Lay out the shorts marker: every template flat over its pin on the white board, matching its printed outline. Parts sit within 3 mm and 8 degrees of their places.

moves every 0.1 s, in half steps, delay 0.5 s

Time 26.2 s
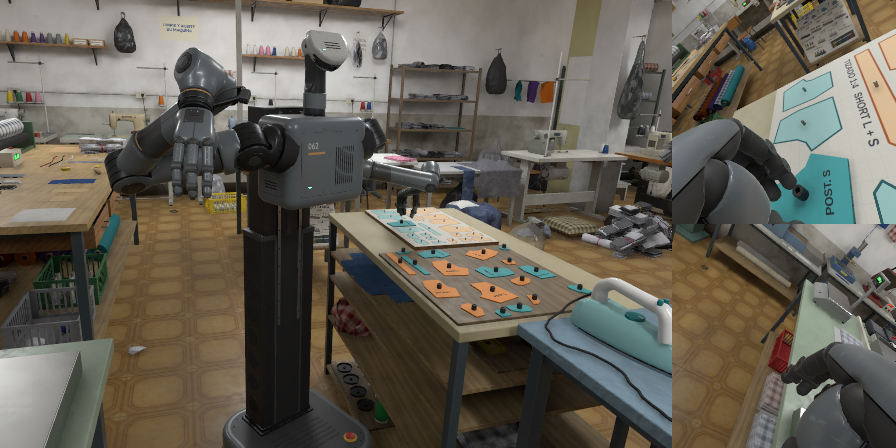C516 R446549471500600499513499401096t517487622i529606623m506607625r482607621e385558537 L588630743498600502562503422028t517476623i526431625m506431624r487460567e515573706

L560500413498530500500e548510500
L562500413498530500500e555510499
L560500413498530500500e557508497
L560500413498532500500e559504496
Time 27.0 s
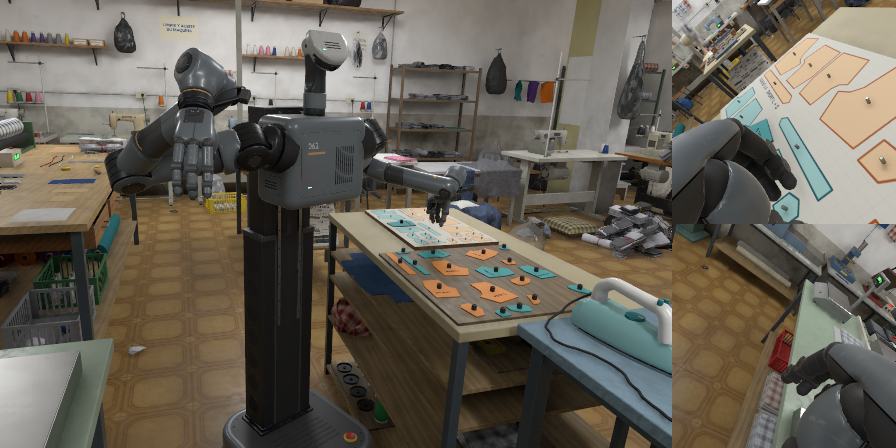C516 R447549471500600499513499401096t517487622i529606623m506607625r482607621e385558537 L613628705499600502521502402028t517475623i525431625m506431624r487460567e534576706

L560500413498530500500e567500478
L560500413498530500500e566500474
L560498413496530498500e566498470
L557500415498530500500e565496468
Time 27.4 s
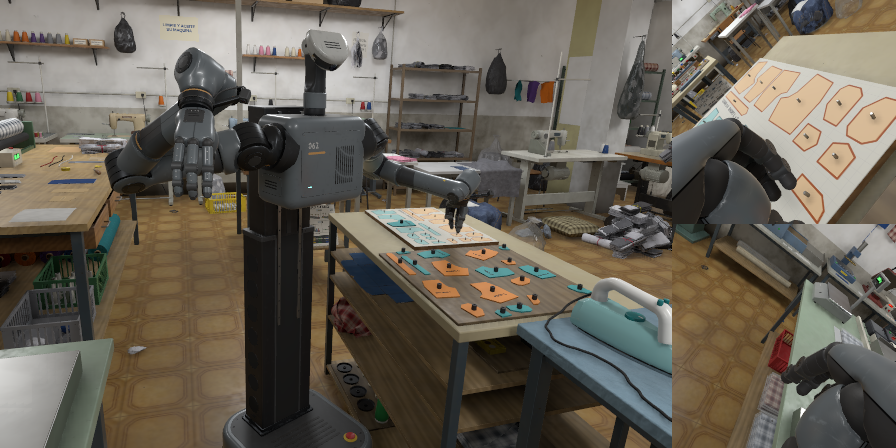C516 R447549471500600499513499401096t517487622i529606623m506607625r482607621e385558537 L626628686499600502498502400028t517475623i525431625m506431624r487460567e549576704

L560500413498532500500e563496464
L559500415498532498500e559496461
L552500422498530498500e551496464
L545498431498530500500e540494469
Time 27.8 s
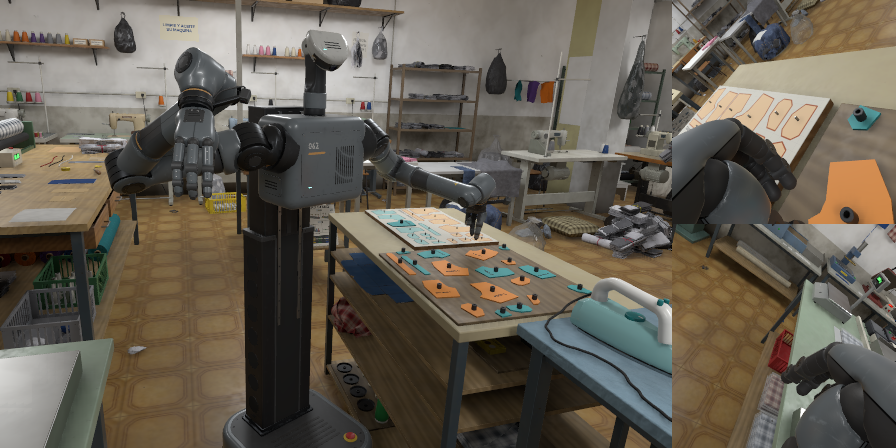C516 R447549471500600499513499401096t517487622i529606623m506607625r482607621e385558537 L639628667499600501476501403028t517475623i525431625m506431624r487460567e564576698

L535498448498530500500e527490481
L523500465498528500500
L510502483498518500500
L502500496
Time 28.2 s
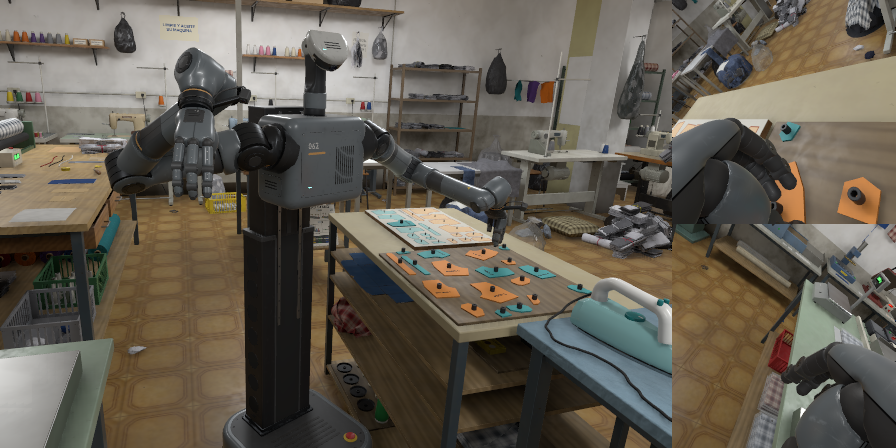C516 R447549471500600499513499401096t517487622i529606623m506607625r482607621e385558537 L652629649500600501454501411028t517475623i525431625m506431624r487460567e577575690

hold
hold
hold
L500500500e487536490
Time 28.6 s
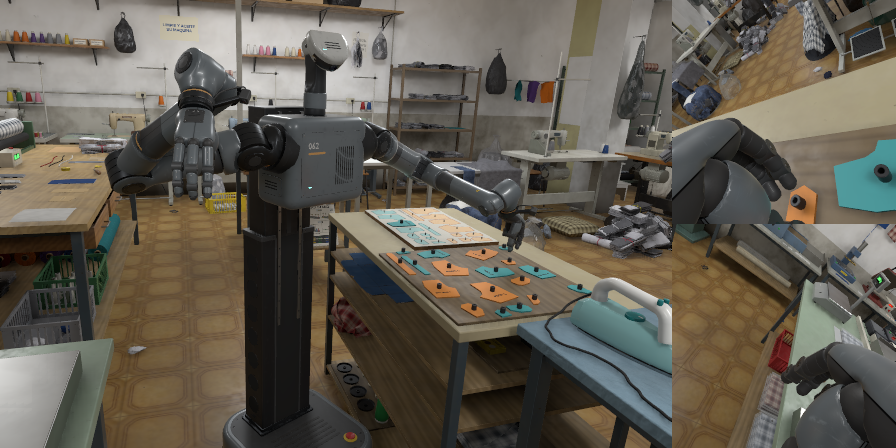C516 R447549470500600499513499401096t517487622i529606623m506607625r482607621e385558537 L659628639499600501437500422028t517475623i525431625m506431624r487460567e582574687

Le475568479
L500500498e470580468
L502500498500500498500e471576462
Le469570456
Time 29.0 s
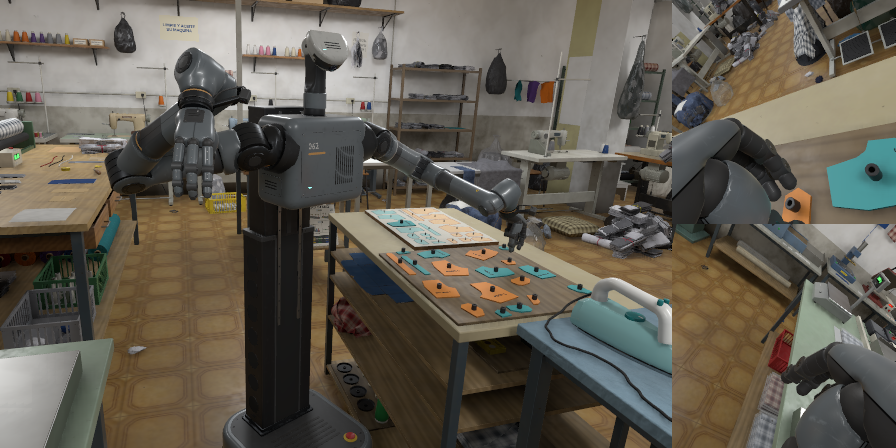C516 R447549471500600499513499401096t517487622i529606623m506607625r482607621e385558537 L659628639500600500436500423028t517475623i525431625m506431624r487460567e581574687

Le470566450
Le473560446
Le473556442
Le476550436
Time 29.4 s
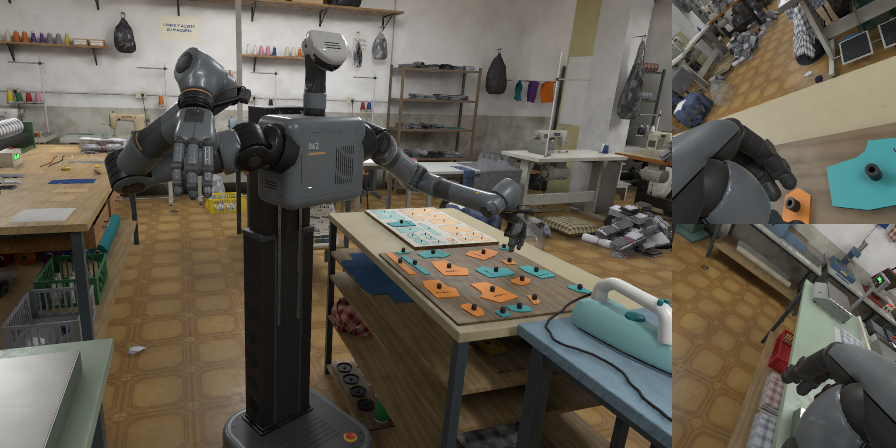C516 R447549471500600499513499401096t517487622i529606623m506607625r482607621e385558537 L659628639500600500436500423028t517475623i525431625m506431624r487460567e576589681

Le476544434
Le479534441
hold
hold
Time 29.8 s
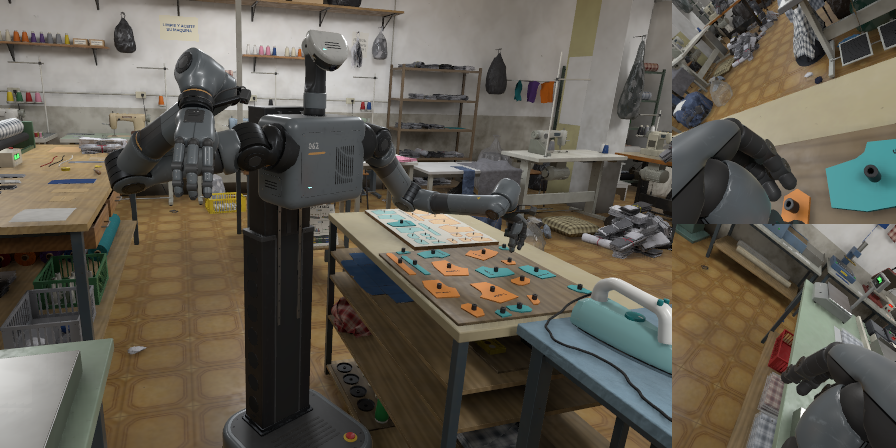C516 R447549471500600499513499401096t517487622i529606623m506607625r482607621e385558537 L659628639500600500436500423028t517475623i525431625m506431624r487460567e570602669

hold
L494500487500504500500
L487502472500508500500
L480502451500512500500
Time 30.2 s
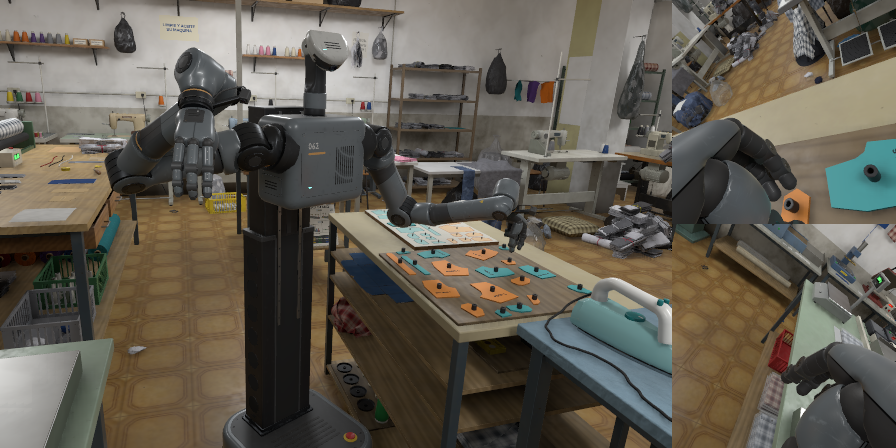C516 R447549470500600499513499401096t517487622i529606623m506607625r482607621e385558537 L659628639500600500436500423028t517475623i525431625m506431624r487460567e566609658

L473500432500514500500
L465500415500514500500
L460502404500514500500
L458502400500516500500
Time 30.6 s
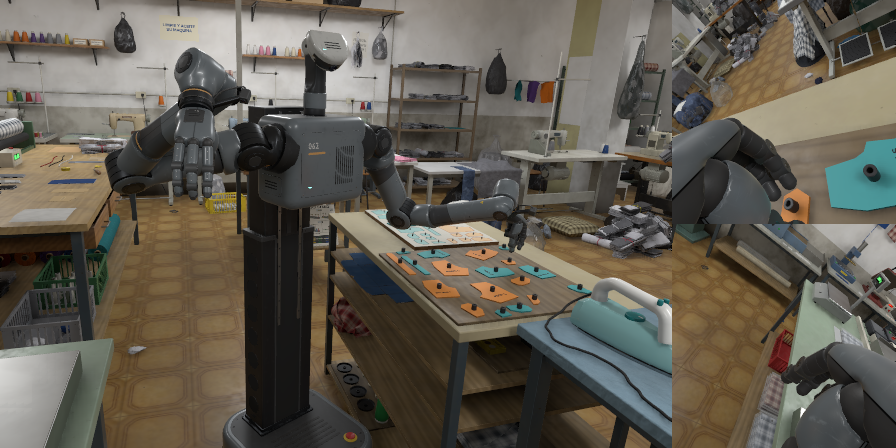C516 R447549471500600499513499401096t517487622i529606623m506607625r482607621e385558537 L658629637500600500435500424028t517475623i525431625m506431624r487460567e565609658

L457502400500516500500
L458500400498514502500e501506462
L458502402498514502500e503504462
L458502402500514500500e501502458
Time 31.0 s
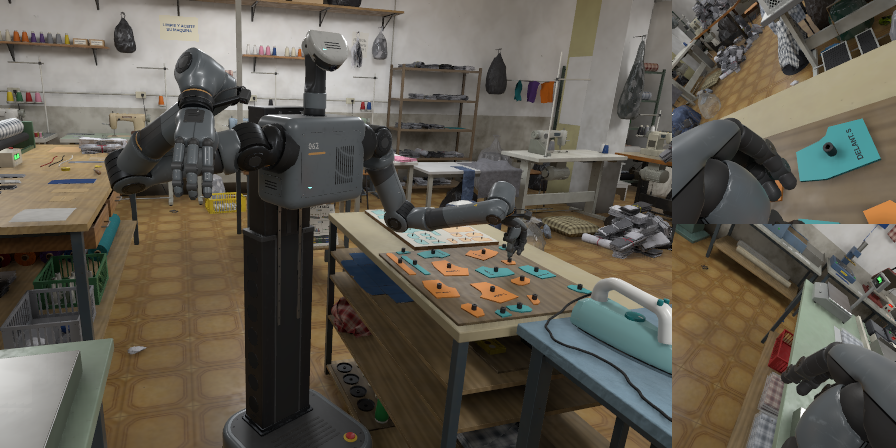C516 R447549471500600499513499401096t517487622i529606623m506607625r482607621e385558537 L652629622500600500427501431028t517475623i525431625m506431624r487460567e563612652

L458502402500514500500e502502454
L458502402500516502500
L458502402500516502500
L458500400498514500500
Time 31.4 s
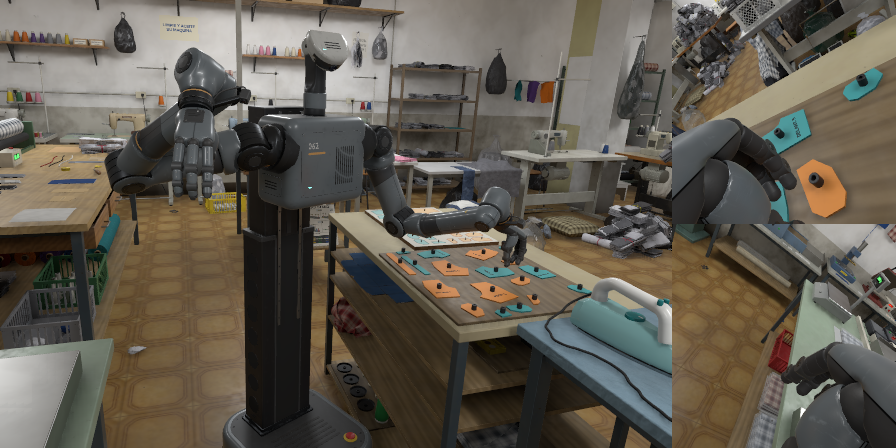C516 R447549471500600499513499401096t517487622i529606623m506607625r482607621e385558537 L643629600500600500420500440028t517475623i525431625m506431624r487460567e563613644

L458502402498514500500
L461506410500516500500
L466512419500516500500
L474522436498514500500e499494476
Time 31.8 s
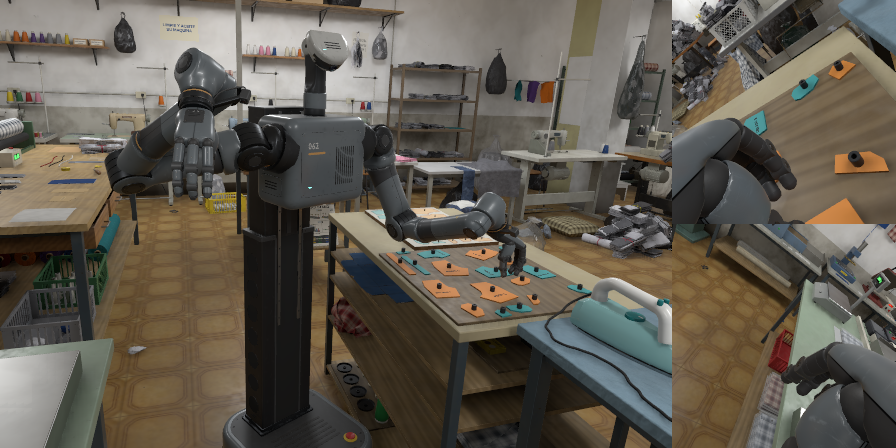C516 R447549471500600499513499401096t517487622i529606623m506607625r482607621e385558537 L634630579500600501414500449028t517475623i525431625m506431624r487460567e564613633

L482530455498514500500
L489530474500510502500
L494522487500506502500
L497512496
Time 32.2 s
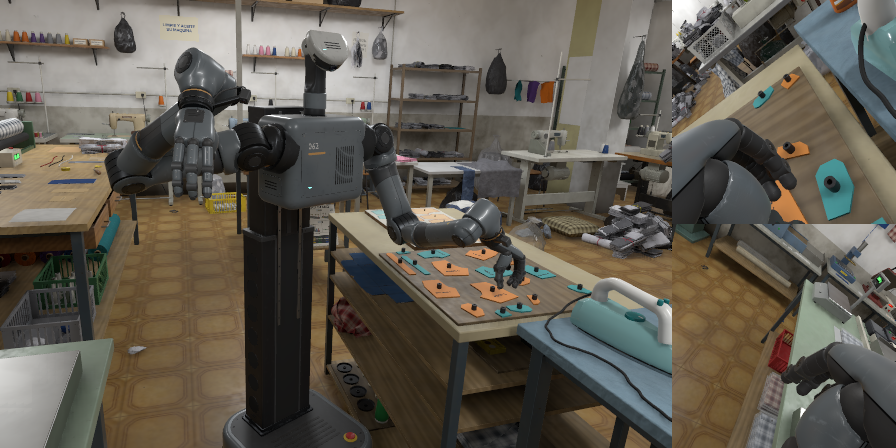C516 R447549470500600499513499401096t517487622i529606623m506607625r482607621e385558537 L625631558500600501409501459028t517475623i525431625m506431624r487460567e563612622

hold
hold
hold
hold
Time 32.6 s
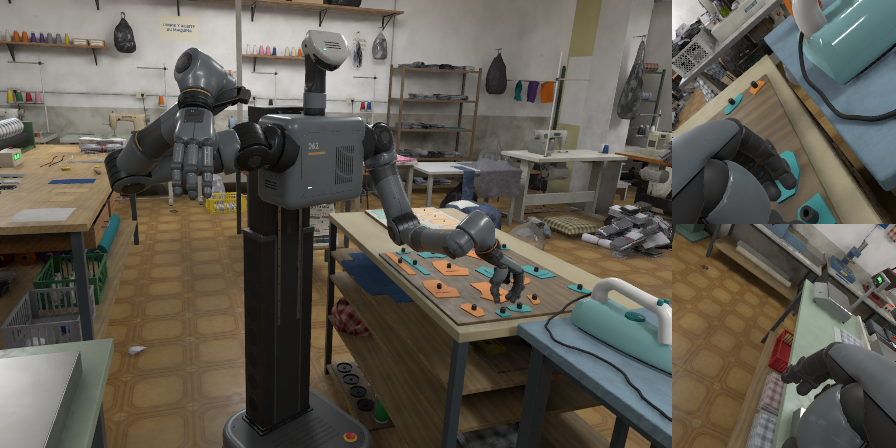C516 R447549471500600499513499401096t517487622i529606623m506607625r482607621e385558537 L622637549500600501406500467028t517475623i525431625m506431624r487460567e562612620

L502510498t500498500i500504500m500503500
L504518497t500496500i499506500m500505500
L502520496i499506499
L500516498t500496500i499507499m500505500
Lt500497500i499506500m500505500
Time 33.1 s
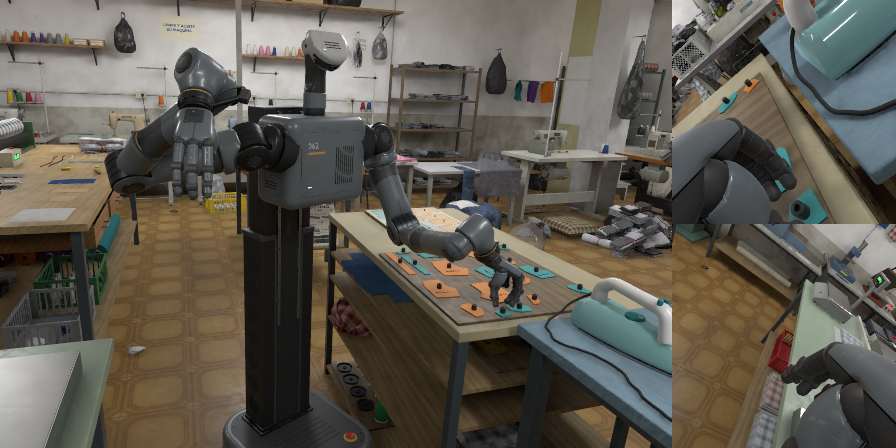C516 R447549471500600499513499401096t517487622i529606623m506607625r482607621e385558537 L621638549500600501405500468028t517475623i525431625m506431624r487460567e562612621

Lt500497500m500505500
Lt500497500i500503500m500505500
Lt500496500m500504500
hold
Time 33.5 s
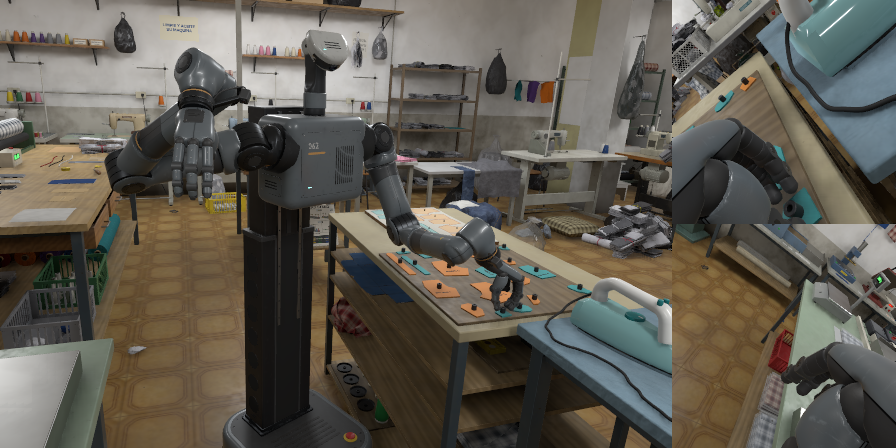C516 R447549470500600499513499401096t517487622i529606623m506607625r482607621e385558537 L622641548500600501405500467019t517472623i525437625m506436625r487460567e562612621

Lt499496500
L500488500t500499500i500501500
L502476502t500496498i500503499m500503498r500500499
L503462506498504500500t501492497i500505498m500505497r500500497
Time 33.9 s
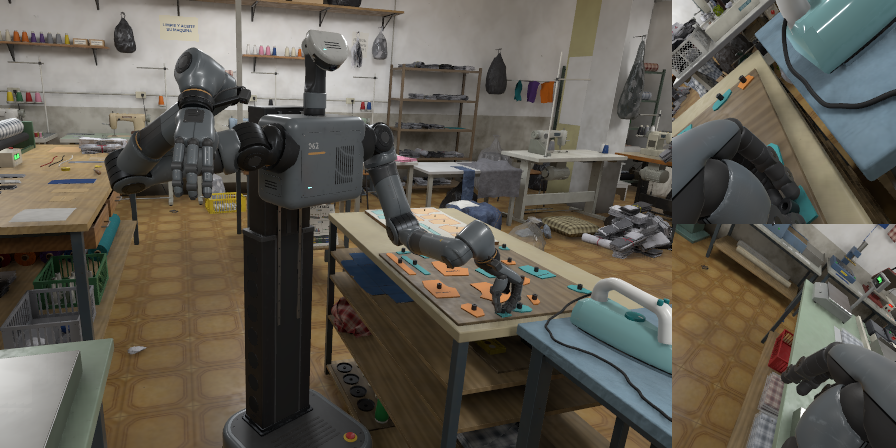C516 R447549471500600499513499401096t517487622i529606623m506607625r482607621e385558537 L622642548500600501405500468010t517469623i524442625m506442625r487460567e562612621

L506454517500508500500t501491497
L512458536500516500500t501493498i500503499r500500497
L517466557500524500500t500495499i500501500m500503499r500500497
L524478582500528500500r500500497e509508588
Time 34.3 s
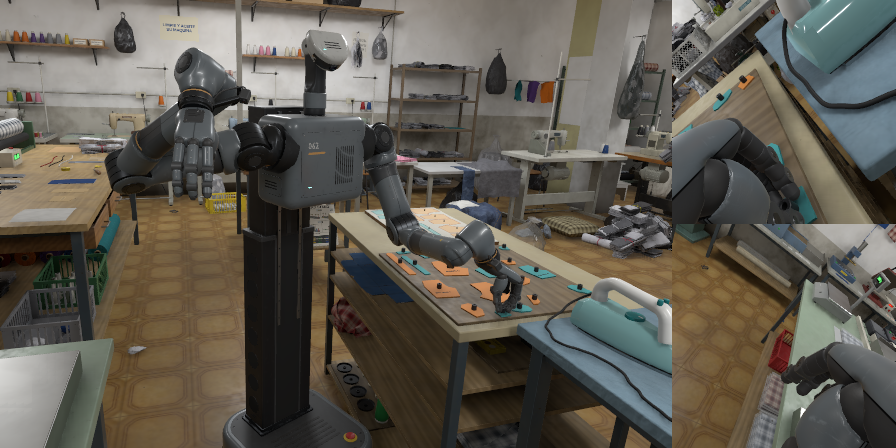C516 R447549471500600499513499401096t517487622i529606623m506607625r482607621e385558537 L622640548500600500405500468008t517467624i524443625m506443625r487460567e562612620

L528486598500528500500t500494498i500502499r500500497e503504603
L529494607500526500500t501493498i500503499m500504498r500500497e492500610
L525498606500526500500t501492498i500504499m500505498
L520500608500528500500r500499497
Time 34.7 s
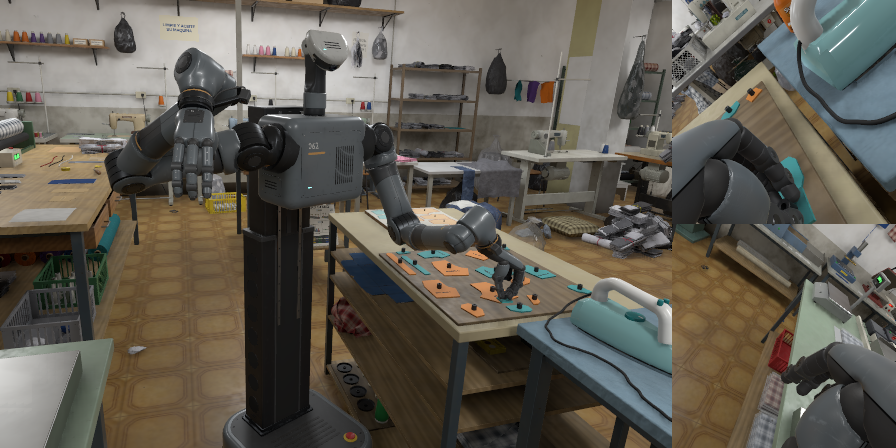C516 R446549470500600500513500401096t517487622i529606623m506607625r482607621e385558537 L623632554500600500403500476005t517466623i524445624m506444624r487460563e563613628

L516500607500528500500
L514500609500526500500m500505498
L512500610500526500500r500499499
L508500610500526500500
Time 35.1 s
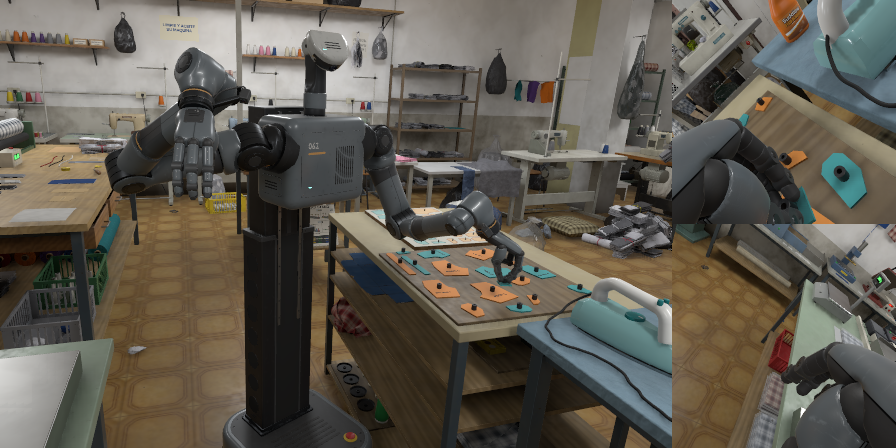C516 R447549471500600499513499401096t517487622i529606623m506607625r482607621e385558537 L629629575500600500400500496005t517465623i524444624m506443624r487460560e562613650

L504500609500526500500e446456590
L500500609500526500500e443452583
L496500608500526498500e442448575
L492502608500526500500e441446567
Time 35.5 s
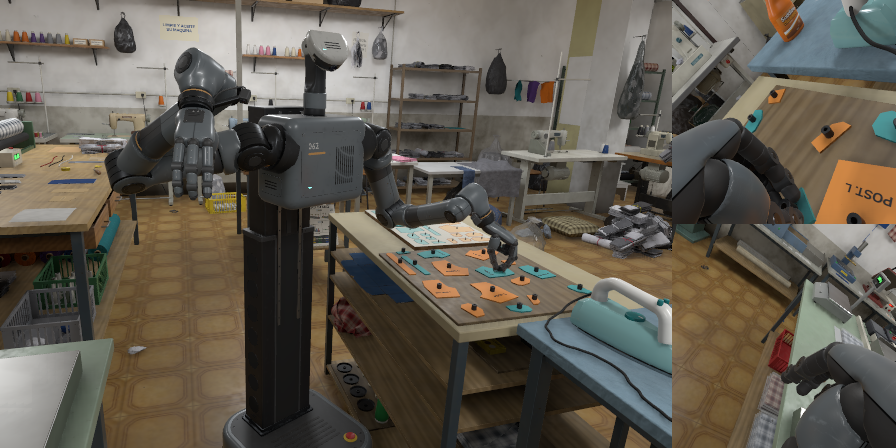C516 R447549471500600499513499401096t517487622i529606623m506607625r482607621e385558537 L632629598500600500402500517004t517465623i524445624m506444624r487459557e554608672

L488500609500528500500
L486500609500528500500
L482500607500526500500
L478500606500526500500e451460524
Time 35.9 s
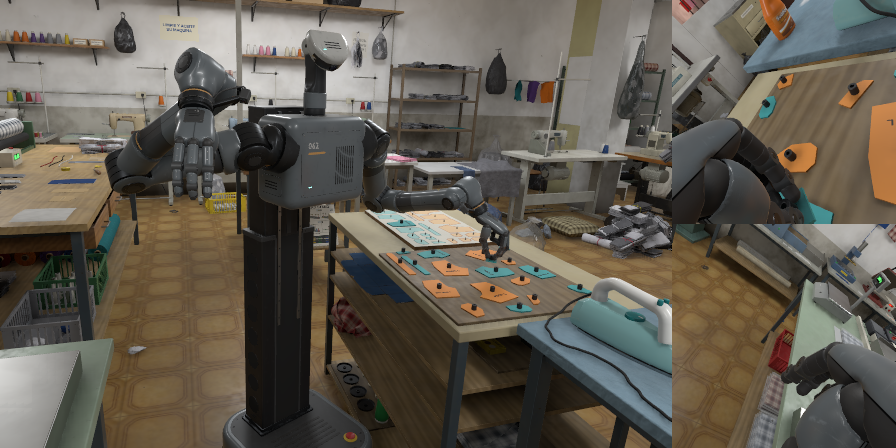C516 R447549471500600499513499401096t517487622i529606623m506607625r482607621e385558537 L633629622500600500407500537004t517465623i524445624m506444624r487458557e542598690

L474500606500528500500e450496498
L471502603500528500500e457512486
L467502601500528502500e468516484
L463502602500528502500e478520483
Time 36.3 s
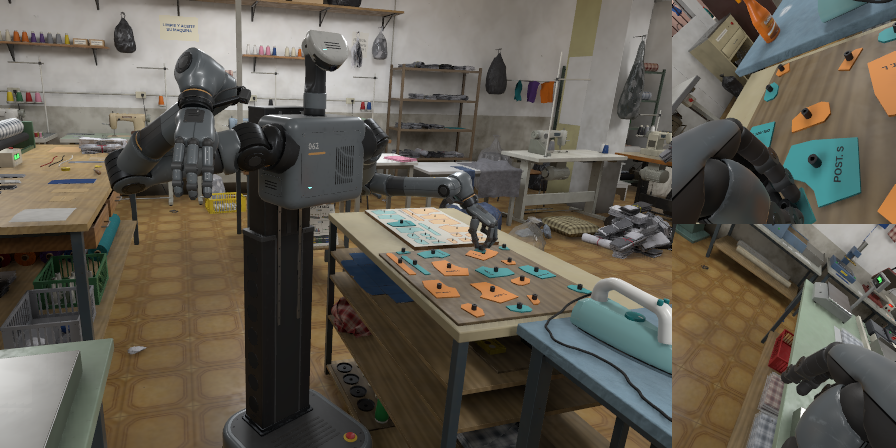C516 R447549471500600499513499401096t517487622i529606623m506607625r482607621e385558537 L630629645500600500417500555004t517465623i524445624m506444624r487458557e530585701

L461502602500528500500e485514488
L457502599502528500500e490496501
L453500597502528502500e496494501
L451500597500528502500e502500500
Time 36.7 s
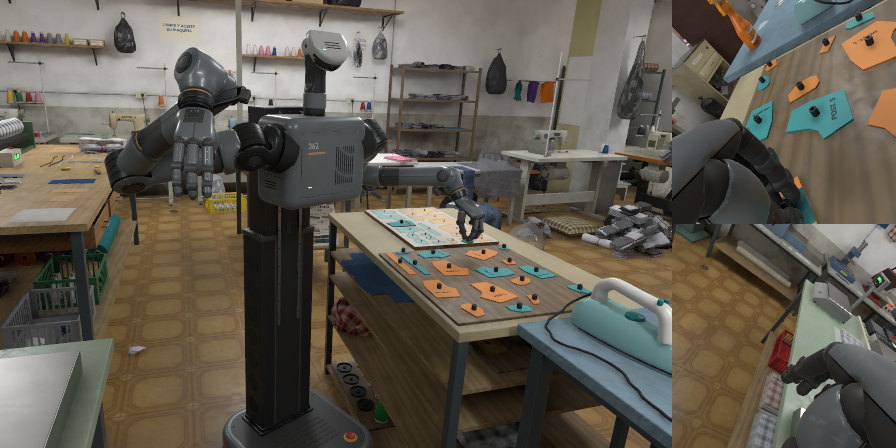C516 R447549471500600499513499401096t517487622i529606623m506607625r482607621e385558537 L624629668501600500429501571004t517465623i524445624m506444624r487458557e520585700

L449502594500528502500e503492506
L451506586502528502500
L456510577502528500500
L464520558500528500500t500494498i500503499r500499500
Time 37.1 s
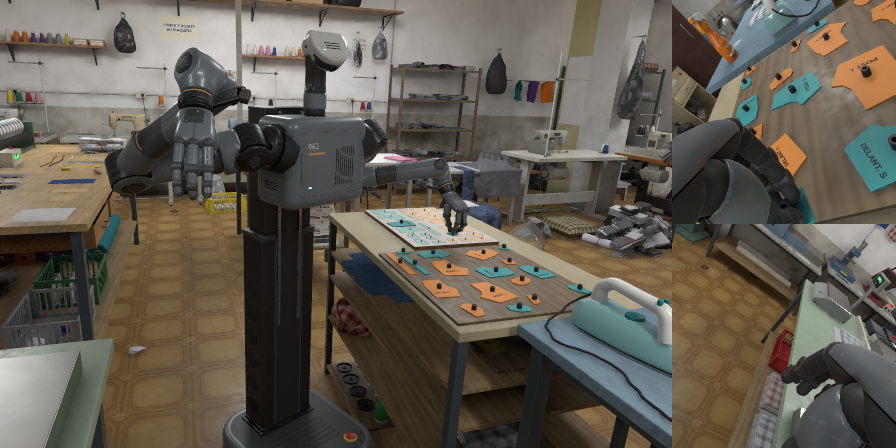C516 R447549471500600499513499401096t517487622i529606623m506607625r482607621e385558537 L615629690501600500445500584004t517465623i524445624m506444624r487458557e517586699

L475528541500528500500t499495499i500502500m500503499
L485528524502520502500i500502499
L492522513502512502500
L495514505
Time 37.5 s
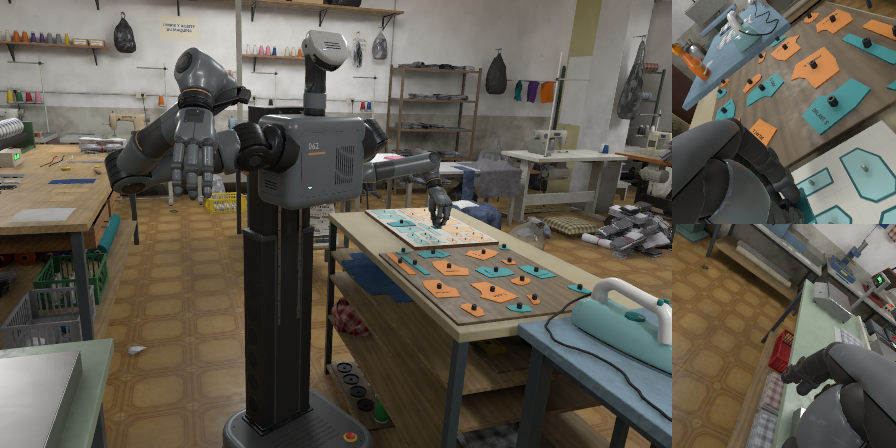C516 R447549471500600499513499401096t517487622i529606623m506607625r482607621e385558537 L605629709500600500463500593004t517465623i524445624m506444624r487458557e518583701

hold
Lt501495499i500501500r500501501
hold
hold
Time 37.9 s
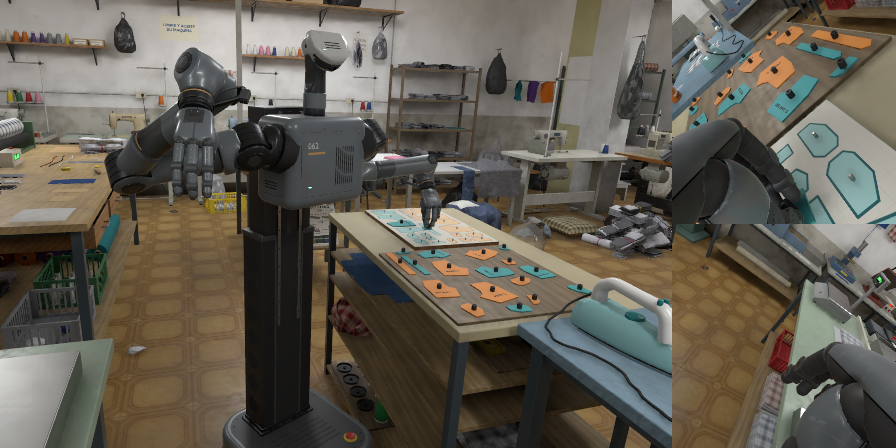C516 R447549471500600499513499401096t517487622i529606623m506607625r482607621e385558537 L600635717500600500480500598005t517466623i524445624m506443625r486457557e521582702

L500500498500490500500t500496498
L499500496500480500500r500500501
L499500496500476500500t500497499
L499502496500476500500t500495499
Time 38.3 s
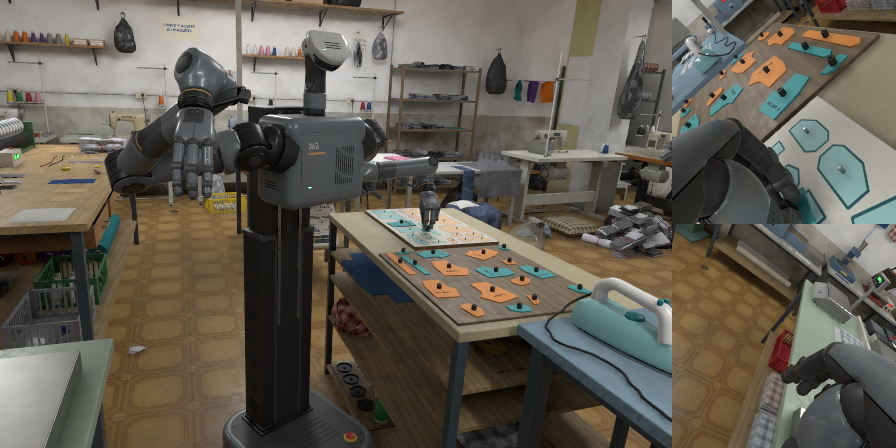C516 R446549471500600499513499401096t517487622i529606623m506607625r482607621e385558537 L599636718500600500481500598005t517466623i524444624m506443625r486457557e521582702

L499506496500484500500
L500510498t501493498i500502499m500504498r500500499
L500512498m500505498
L500512500
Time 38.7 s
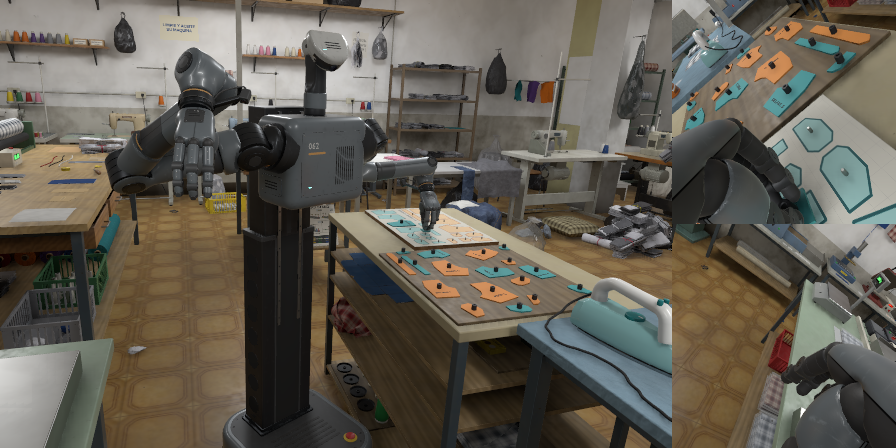C516 R447549471500600499513499401096t517487622i529606623m506607625r482607621e385558537 L599636717500600500472500596005t517466623i524444624m506443625r487458558e518583701

L500512500
L500510500
L500508500
hold
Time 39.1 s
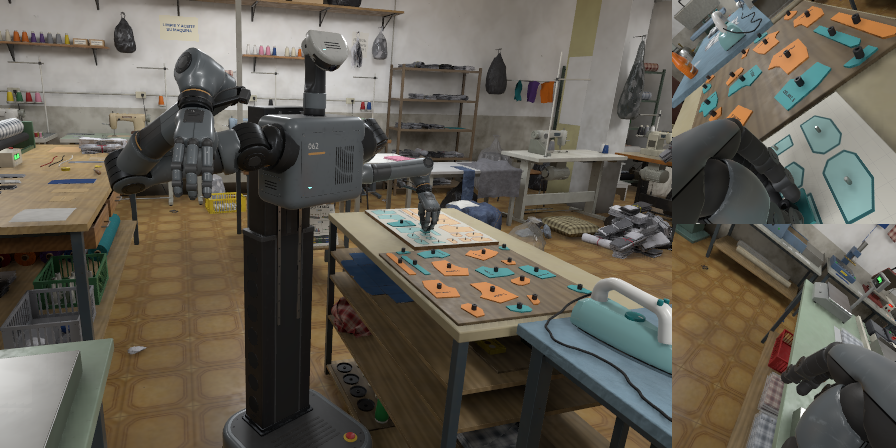C516 R447549471500600499513499401096t517487622i529606623m506607625r482607621e385558537 L599637716500600500463500593005t517465623i524445624m506443625r487458558e516585699

hold
hold
L500502500t500497499i500501500m500502499
Lt500501500i500499500m500499500
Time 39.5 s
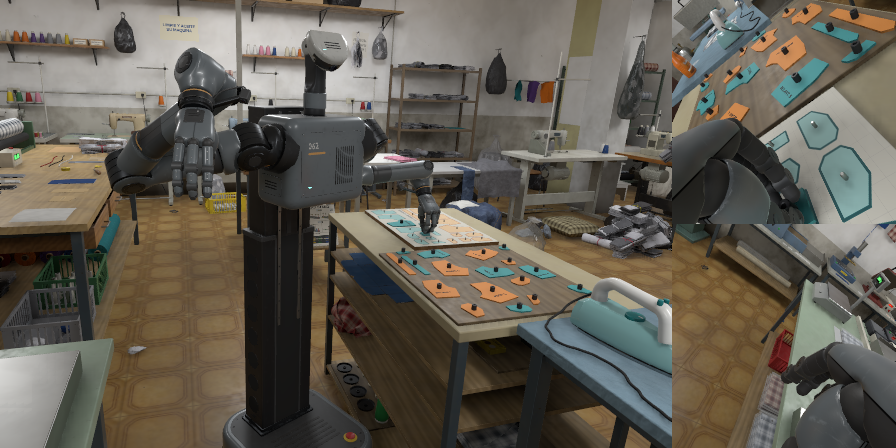C516 R447549471500600499513499401096t517487622i529606623m506607625r482607621e385558537 L599640716500600500463500593005t517465623i524445624m506444625r487458558e516585699

hold
Lt500502500i500498500m500498500
Lt500502500i500497500m500498500
Lt500503500i500496500m500496500
L500492500t500508500i501490500m500488500r500501504
L502480498t500506500i501490500m500486500r500502506
L505464493m500492500r500502506
L509456481m500498500r500501505
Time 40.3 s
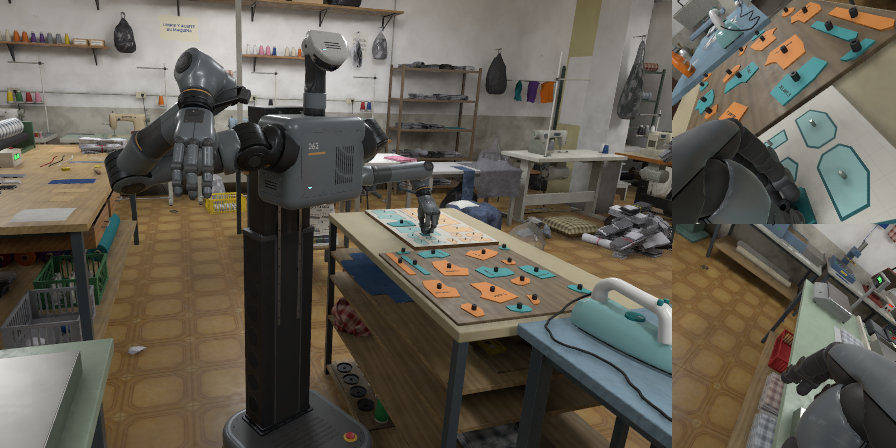C516 R447549471500600499513499401096t517487622i529606623m506607625r482607621e385558537 L599640716500600500463500593008t517468623i524443624m506442624r487458557e516585699

L518464458m500502500
L529476435r500500503
L539488414
L545496403
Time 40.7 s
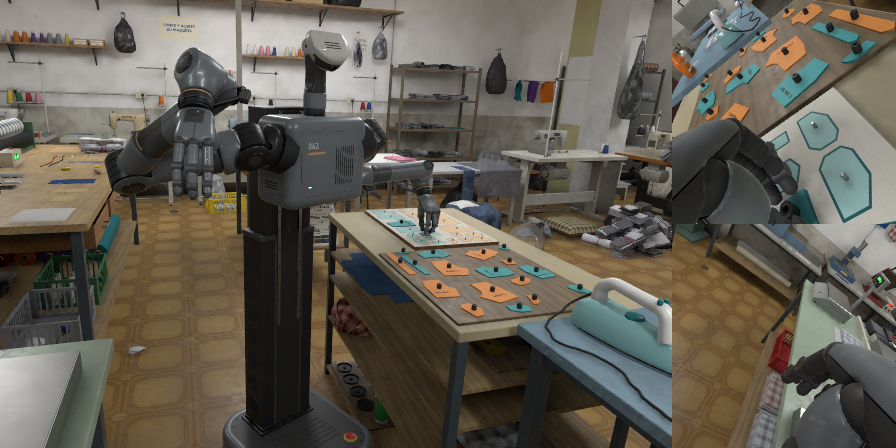C516 R447549471500600499513499401096t517487622i529606623m506607625r482607621e385558537 L599637716500600500463500593026t517474623i525434624m506431624r487459562e516584699

L548498397
L546498395
L546500395
L546500397
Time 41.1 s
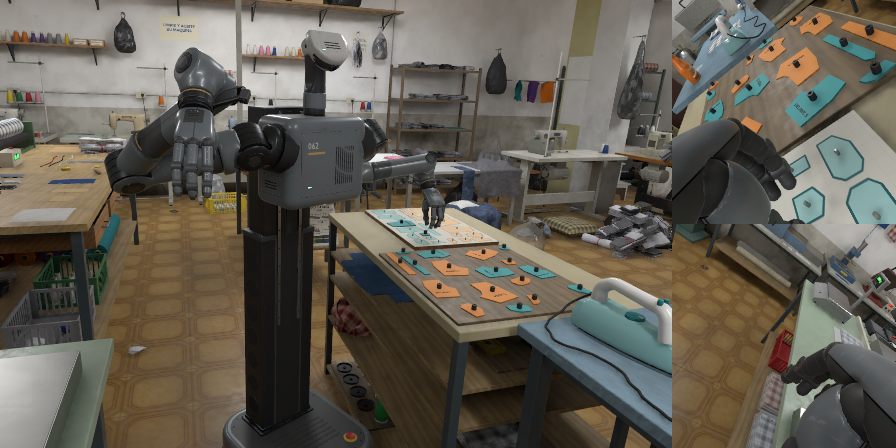C516 R446549471500600499513499401096t517487622i529606623m506607625r482607621e385558537 L604630706500600500463500593027t517475623i525432624m506431624r487460566e516585699

L546500397
L546500397
L548500395
L546500397500498500500
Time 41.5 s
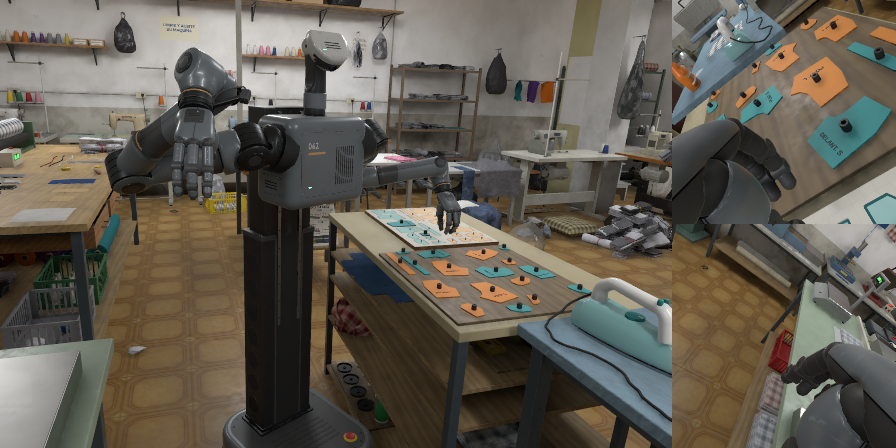C516 R447549471500600499513499401096t517487622i529606623m506607625r482607621e385558537 L614630683500600500463500593027t517475623i525432624m506431624r487460567e522590697

L546498397
L546500397
L543506405
L537512416
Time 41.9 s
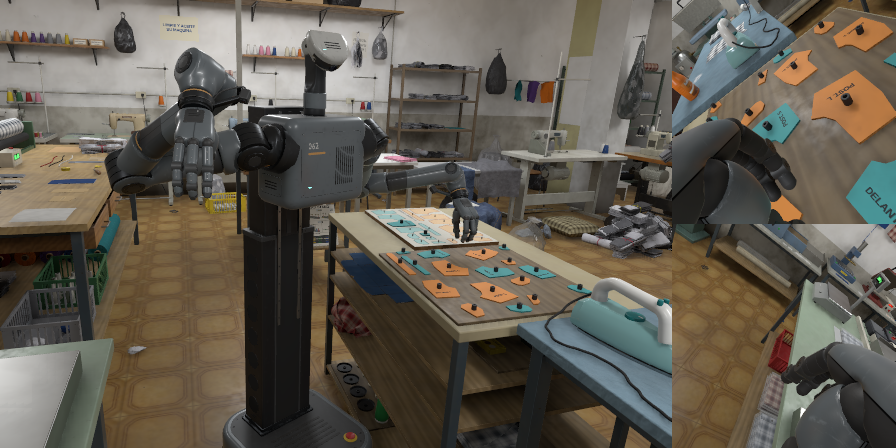C516 R447549471500600499513499401096t517487622i529606623m506607625r482607621e385558537 L624630661500600500463500593027t517475623i525432624m506431624r487460567e533594694

L529522435
L520528454
L512528471
L506522485
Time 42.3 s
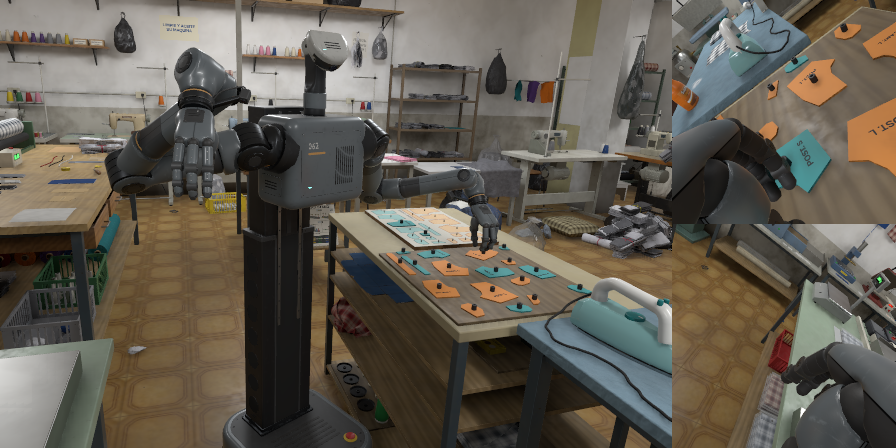C516 R447549471500600499513499401096t517487622i529606623m506607625r482607621e385558537 L634630639499600500462499593027t517475623i525432624m506431624r487460567e547597689

L503514494
hold
hold
hold
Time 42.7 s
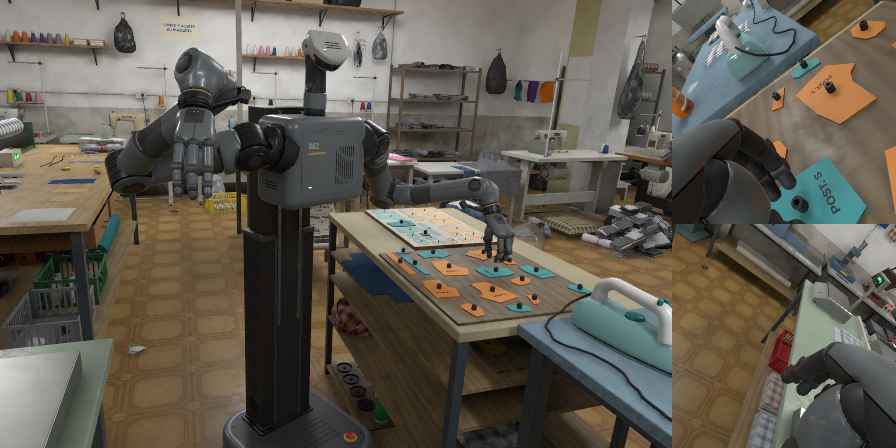C516 R447549470500600499513499401096t517487622i529606623m506607625r482607621e385558537 L640635626499600500462499593027t517475623i525432624m506431624r487460567e553600684

L500508500t500496500i500503500m500505500
L500516498
L501518496
L500516498t500497500i500503500m500505500
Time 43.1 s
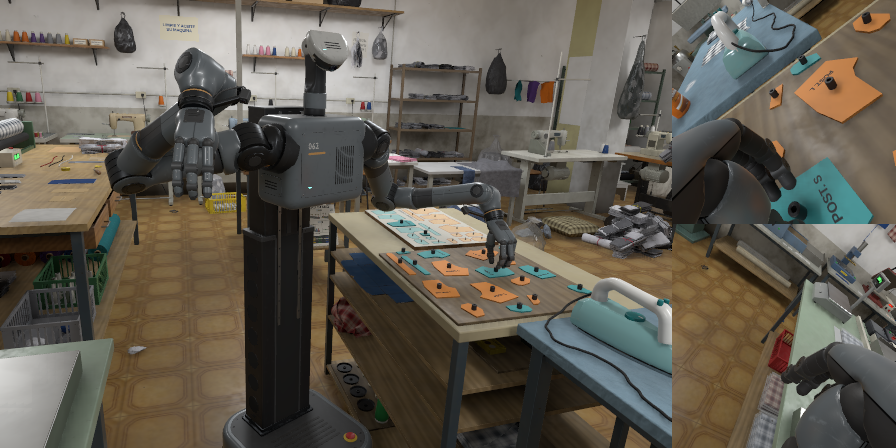C516 R447549471500600499513499401096t517487622i529606623m506607625r482607621e385558537 L640638625500600500462500592027t517475623i525432624m506431624r487460567e553600684

Lt500497500m500505500
Li500503500
Lt499497500i500503500m500505500
Lt499497500m500503500
Lt500497500i500503500
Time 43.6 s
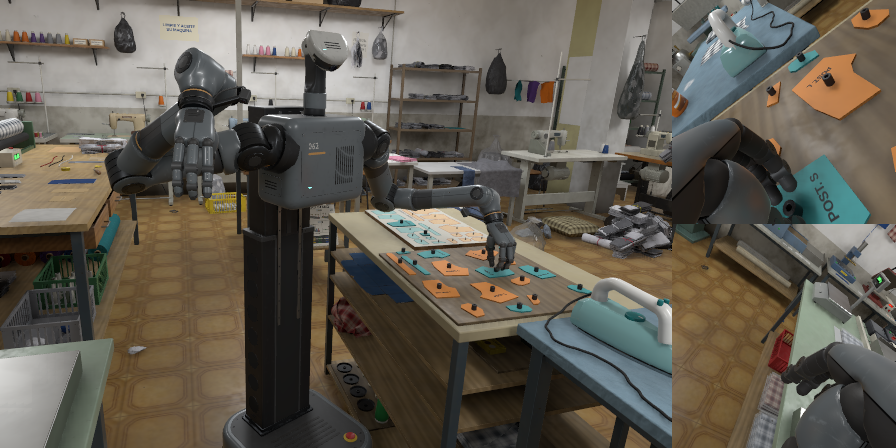C516 R447549471500600499513499401096t517487622i529606623m506607625r482607621e385558537 L641641624500600500462500593019t517471623i525434624m506436624r487460567e553601683

L500498500t500496500i500503500
L500488500t500502500
L500476502500498500500t500502500i500503500
L499462506500494500500t500497499i500499500m500502499r500500499
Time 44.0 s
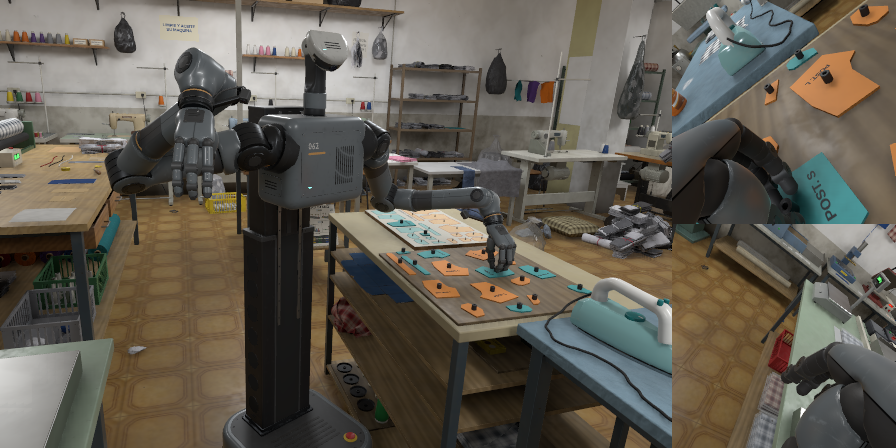C516 R447549471500600499513499401096t517487622i529606623m506607625r482607621e385558537 L640642624500600500462500593012t517468623i525438624m506442625r487460567e553601683

L498456512500490500500t501492498i500501499m500504498r500500497
L499458526500478500500t501491498i500501499
L497466542500468500500t500501501i500500501m500499501r500500501
L494476560500462500500t500504501i500497501m500498501
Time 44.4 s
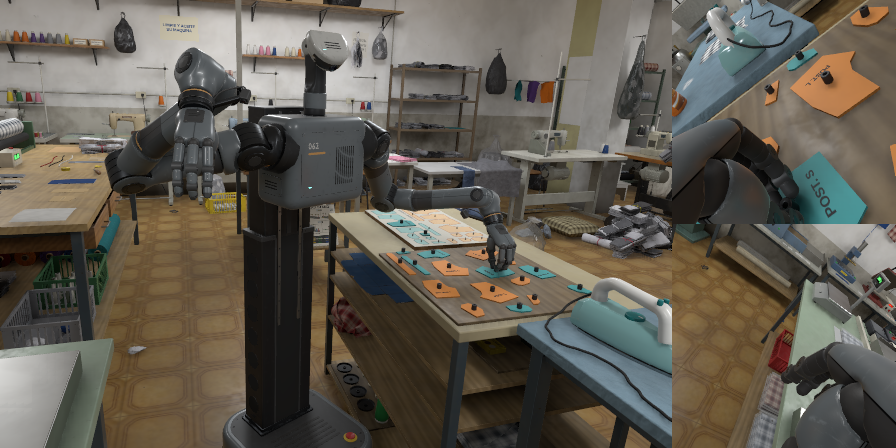C516 R447549471500600499513499401096t517487622i529606623m506607625r482607621e385558537 L641640624500600500462500592009t517467624i525441624m506442625r487460567e553601683

L492486574500462500500t499500500i500500501m500500501r500500501
L490494579500462500500t500501500m500499500r500500501
L490500579500462500500t500497500m500501500r500499500
L488502579500462500500t500501501i500502500m500499500r500500501e450506498
